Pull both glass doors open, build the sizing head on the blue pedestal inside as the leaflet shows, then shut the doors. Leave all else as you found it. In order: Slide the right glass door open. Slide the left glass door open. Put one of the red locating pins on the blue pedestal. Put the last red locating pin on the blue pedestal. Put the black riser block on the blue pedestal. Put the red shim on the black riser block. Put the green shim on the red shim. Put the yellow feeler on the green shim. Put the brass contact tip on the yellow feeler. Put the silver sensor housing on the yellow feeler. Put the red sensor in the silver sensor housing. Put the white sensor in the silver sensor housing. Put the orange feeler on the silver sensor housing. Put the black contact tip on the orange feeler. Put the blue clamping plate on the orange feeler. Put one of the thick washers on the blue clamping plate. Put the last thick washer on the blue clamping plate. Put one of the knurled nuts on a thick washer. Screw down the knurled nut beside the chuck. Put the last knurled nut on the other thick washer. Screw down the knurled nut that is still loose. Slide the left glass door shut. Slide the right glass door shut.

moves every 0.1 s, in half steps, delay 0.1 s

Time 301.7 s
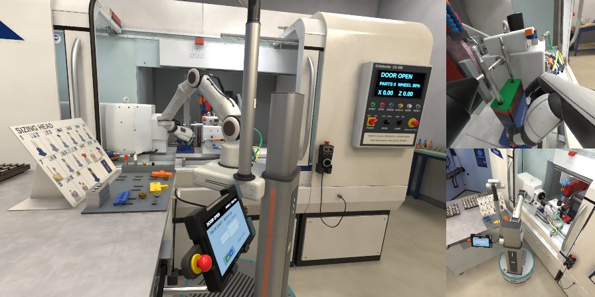C512 R433576656490571570599500514055t521514677i521619678m509562602r486557591l470555582e468471549

Ri503465495m500500496r500500496
Rm500500496r500501496l500501497
Rm500500496r499501496l500501497
R501498497m500500496r499501496l500501497
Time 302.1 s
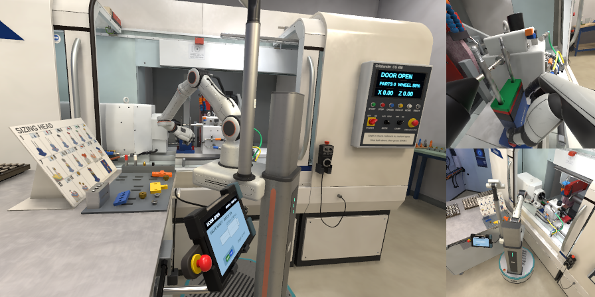C512 R433576656490571570599500514055t521514677i521619678m509562596r487557585l470557577e468471548

Rm500500496r499501497l500501497
R502496495
R503496492m500502498r500502498l500501498
R504494489
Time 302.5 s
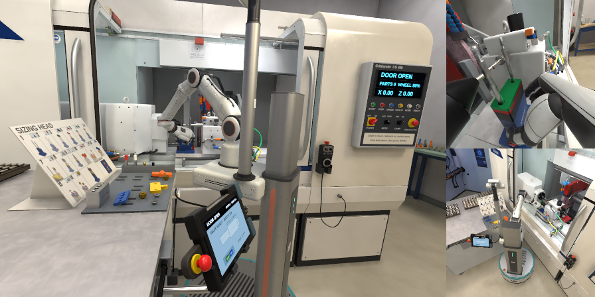C512 R433576656490571570599500514055t522514677i521619678m509562591r486558581l469558574e468471548

R503492487
R504492485m500500499r499502499
R503490483
R504488480
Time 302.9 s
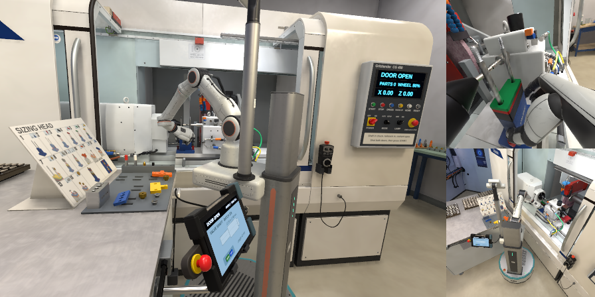C512 R433576656490571570599500514056t523514677i522618678m509564589r486560580l469559572e469470548

R503488479
R503486479
R504486480
R503486483
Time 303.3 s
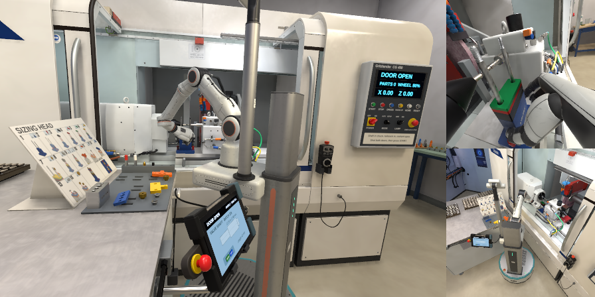C512 R433576654490571570599500514056t523514677i522618678m509564589r485561579l469559572e469469547

R503486483
hold
R502488490
R500492496
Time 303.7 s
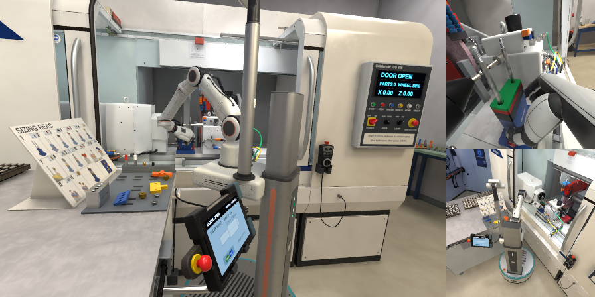C512 R433576653490571570599500514056t522514677i521618678m509564589r485561579l469559572e469469547

R499494498
R500496500
R500498500
R500498500
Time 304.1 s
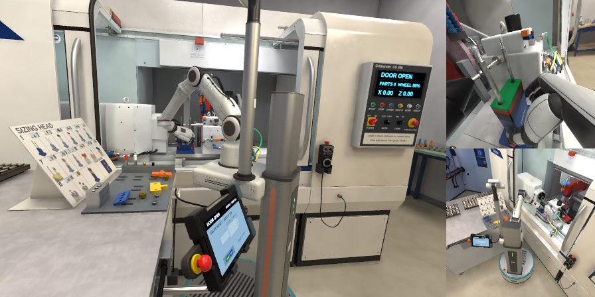C512 R433576653490571570599500514056t521514677i521618678m509564589r485561579l469559572e469469547

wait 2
Rt501517499i501482499
Rt501500500i500499500
R501498502t500499500i500501500
Rt500498500i500501500
Rt500498500i500501500
Rt500498500i500502500
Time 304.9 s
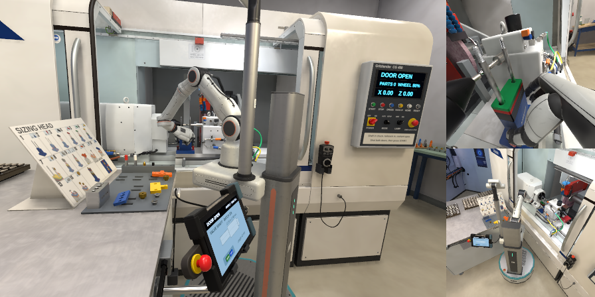C512 R433576653490571570599500514059t521512677i521621678m509564589r485561579l469559572e469469547

Rt501492500i501508500m500499506r500500504l501498504
Ri501508500m500499508r500498505l500498505
Rt500495500i500504500m500499508r500497510l501497505
Rt500499500m500500509l501499506
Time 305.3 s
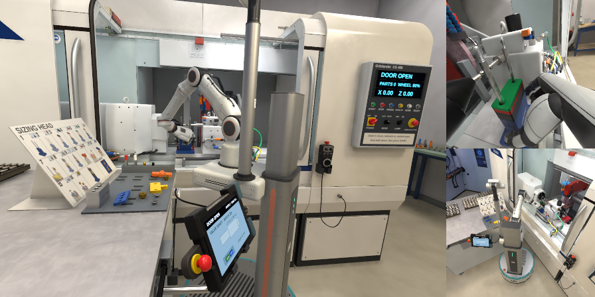C512 R433576653490571570599500514070t522504677i521629678m509562596r486559584l469557576e469470547

R503496492i500499500m500500508r500500505l501499505
R503494479t500501500m500500506r500500503l501500505
R505488457r500500503
R509482433
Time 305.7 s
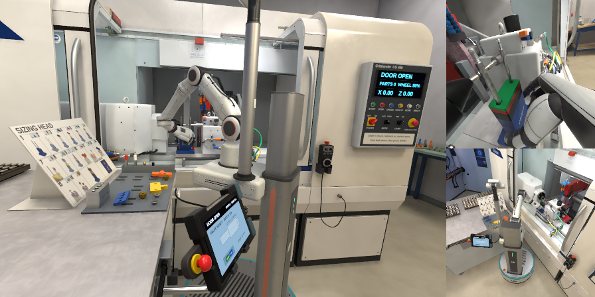C512 R433575650490571570599500514070t521504677i521628678m509562605r486558592l470556583e469468546

R512478420l500500501
R514478420
R511482428
R510486439
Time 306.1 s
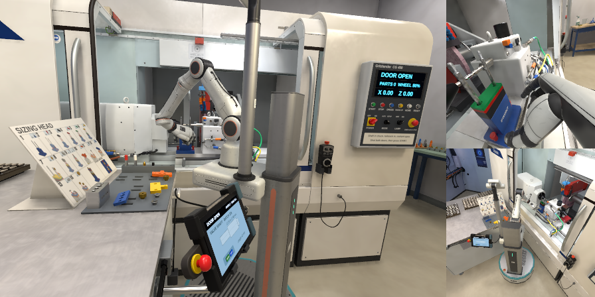C512 R436571634490570570599501514069t521505677i521628678m509562605r486558593l469556584e473461537

R506490459
R505494482
hold
hold
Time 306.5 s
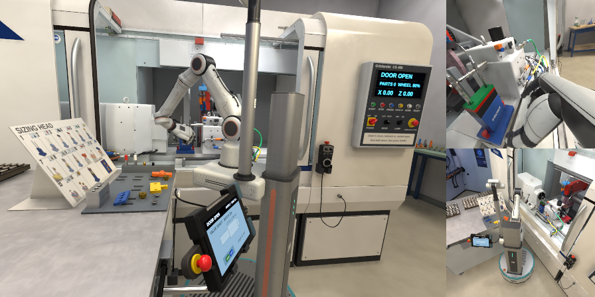C512 R437569627490570570599500514069t521505677i521628678m509562605r486558593l469556584e475457532

hold
hold
R487488487495488498500t500506500i500494500
R471474472487474497500t500511500i500488500
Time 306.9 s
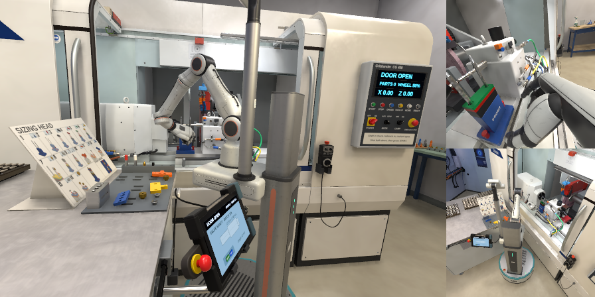C512 R436569627490571570599500515069t522505677i521628678m509562605r486558593l469556584e475457532

R454460458481460494500t500512500i500487500
R445454452478450491500t500503500i500497500
R437450444476444487500t500513499i501488499m500500497r500500498l501500498
R433448442474440484500t500502500i500498500m500500501r500499501l501500500
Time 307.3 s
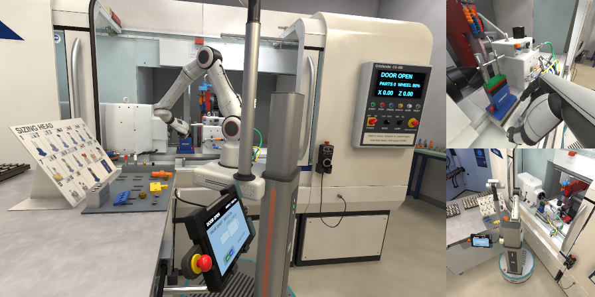C512 R426563618476579556592499540052t522516677i521616678m509562605r486558593l469556584e483450525

R431446438475438481500i500498500m500500501
R436448438479438479500t500497500i500504500
R439452436480438478500i500501500
R443454435483438479500
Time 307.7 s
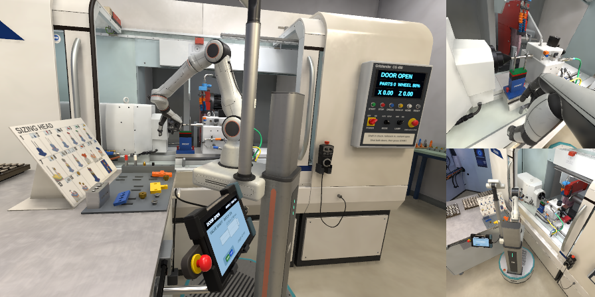C512 R410551601471592525560497580048t522519676i522613678m509562605r486557594l470555584e493445517

R446454433487436478500
R454456429488436477500
R462460427490436476500
R470466426491438478500
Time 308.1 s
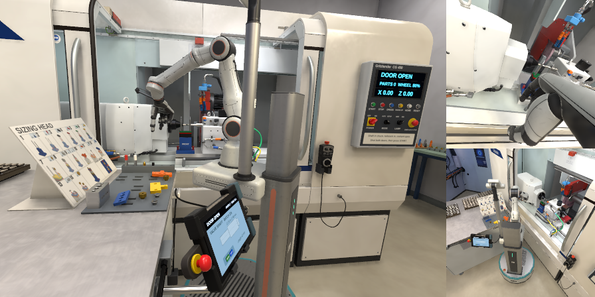C512 R399542585482598504517499599047t522519676i522613678m509562605r486557594l470555584e499443513

R477468422491436478500
R483472421494436479500
R487476424494436479500
R491482424494436479500
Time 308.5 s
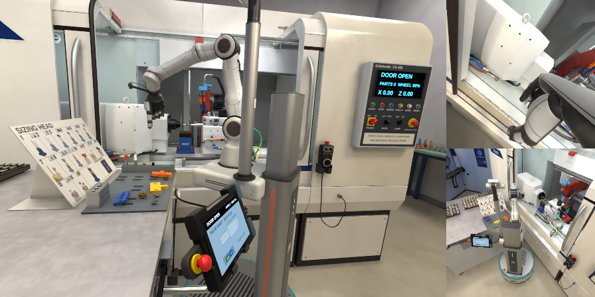C512 R395536568500600496470504595047t522519676i522613678m509562605r486557594l470555584e504442509

R496486424494434479500
R501490426496436478500
R504496427496438478500
R506500428494436479500
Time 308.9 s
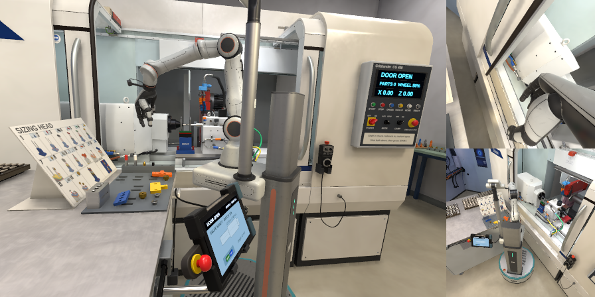C512 R395534552520598499430515570047t522519676i522613678m509562605r486557594l470555584e507441507

R513504427494436479500
R517506427495436480500
R518510424493436481500
R521514425491436482500
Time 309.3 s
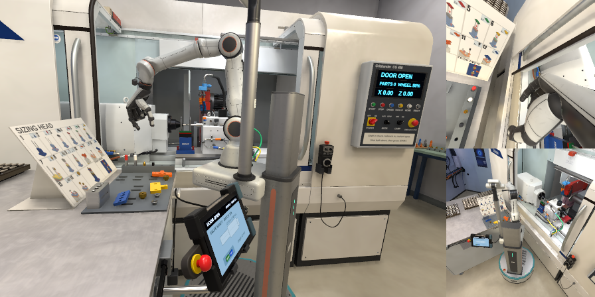C512 R398535536533594511409529529047t522519676i522613678m509562605r486557594l470555584e508441506

R523518429488436481500
R524520428487436482500
R527524429484438481500
R529526428483438479500
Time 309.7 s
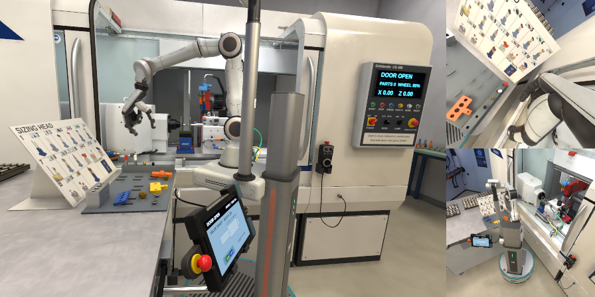C512 R403538521538590523411542481047t522519676i522613678m509562605r486557594l470555584e507441506

R532528426482436482500
R535528422481436485500
R537528421479440486500
R540530420475440486500
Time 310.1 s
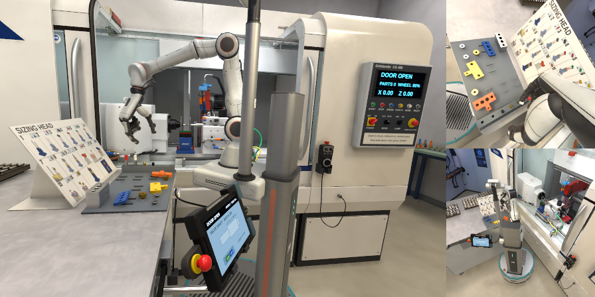C512 R409544505535588531437547438047t522519676i522613678m509562605r486557594l470555584e504442505

R542528419470440488500
R545528420467442487500
R544528418463444485500
R545530420460446482500
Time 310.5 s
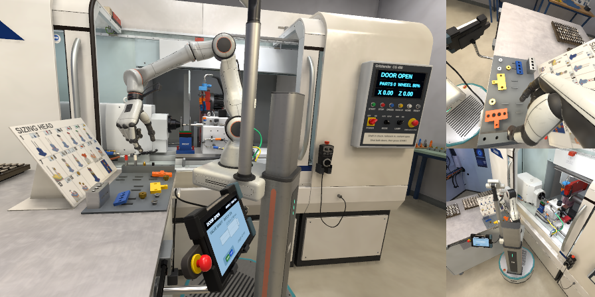C512 R418550487529592528477535409047t522519676i522613678m509562605r486557594l470555584e499442504

R543530421461448479500
R540534420463450476500
R535548418471458474500
R532564420479468477500
